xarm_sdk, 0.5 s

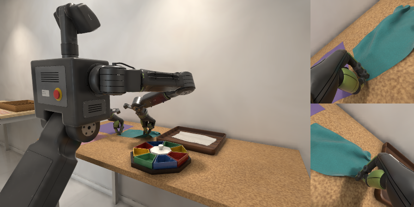R 450 -71 45, 1 5 -100, 100 2 1, 0, tips 13 58 120, 23 44 124, 6 65 123, -10 43 56, -22 42 51. L 437 130 12, 2 -6 -100, -100 1 -2, 0, tips 13 -40 119, 22 -42 123, 5 -56 120, -10 -40 62, -21 -39 56. Base. Camera -447 -693 386, 84 52 -14, 53 -85 1
right.set_servo_cartesian([449.6, -71.3, 44.6, 179.4, -2.6, 91.0])
right.set_gripper_position(0)
right.move_thumb(12.8, 58.1, 119.5)
right.move_index(23.4, 44.5, 123.7)
right.move_middle(6.0, 64.8, 123.1)
right.move_ring(-10.0, 43.2, 55.9)
right.move_little(-21.9, 41.9, 50.7)
left.set_servo_cartesian([437.0, 129.8, 11.9, -178.8, -3.3, -90.7])
left.set_gripper_position(0)
left.move_thumb(12.8, -40.4, 119.4)
left.move_index(22.4, -41.9, 122.7)
left.move_middle(5.3, -55.6, 120.1)
left.move_ring(-9.6, -39.8, 62.2)
left.move_little(-20.6, -39.1, 56.3)
base.move(0.0, 0.0, 0.0)

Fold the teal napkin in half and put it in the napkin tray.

right.set_servo_cartesian([449.7, -71.3, 44.5, 179.4, -2.6, 91.0])
right.move_thumb(19.7, 79.4, 106.1)
right.move_index(17.0, 29.9, 115.9)
right.move_middle(5.2, 55.0, 119.2)
right.move_ring(-9.8, 43.5, 55.6)
right.move_little(-21.6, 41.9, 50.6)
left.set_servo_cartesian([437.1, 129.8, 8.8, -178.9, -3.3, -90.6])
left.move_thumb(18.4, -62.4, 110.5)
left.move_index(17.7, -31.5, 117.2)
left.move_middle(5.7, -45.2, 117.5)
left.move_ring(-9.5, -39.8, 58.2)
left.move_little(-20.8, -40.2, 51.9)
base.move(0.1, -0.2, 0.0)
